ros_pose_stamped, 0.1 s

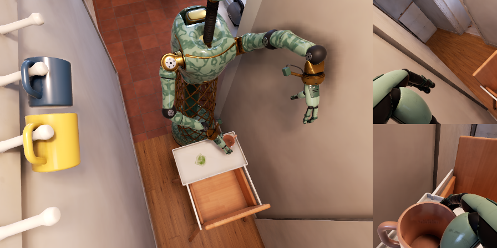R 412 42 776, -7 64 -77, 100 5 -6, 81, tips 13 -19 98, 18 98 99, 3 98 100. L 502 186 1281, 0 0 -100, -100 0 0, 81, tips 13 10 103, 18 -89 104, 3 -90 105. Camera 717 -321 1974, -37 13 -92, 30 95 2
right_pose: {position: {x: 0.4121, y: 0.0423, z: 0.7760}, orientation: {x: -0.656, y: -0.673, z: -0.215, w: 0.264}}
right_gripper: {position: 0.0806}
right_thumb: {thumb_x: 0.0126, thumb_y: -0.0190, thumb_z: 0.0983}
right_index: {index_x: 0.0182, index_y: 0.0977, index_z: 0.0987}
right_middle: {middle_x: 0.0032, middle_y: 0.0983, middle_z: 0.0999}
left_pose: {position: {x: 0.5016, y: 0.1862, z: 1.2815}, orientation: {x: 0.707, y: -0.707, z: -0.001, w: 0.001}}
left_gripper: {position: 0.0806}
left_thumb: {thumb_x: 0.0127, thumb_y: 0.0103, thumb_z: 0.1033}
left_index: {index_x: 0.0178, index_y: -0.0890, index_z: 0.1043}
left_middle: {middle_x: 0.0035, middle_y: -0.0895, middle_z: 0.1053}

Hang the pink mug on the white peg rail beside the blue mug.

right_pose: {position: {x: 0.4130, y: 0.0416, z: 0.7728}, orientation: {x: -0.612, y: -0.682, z: -0.253, w: 0.309}}
right_thumb: {thumb_x: 0.0126, thumb_y: -0.0192, thumb_z: 0.0982}
left_pose: {position: {x: 0.5017, y: 0.1861, z: 1.2814}, orientation: {x: 0.707, y: -0.707, z: -0.001, w: 0.001}}
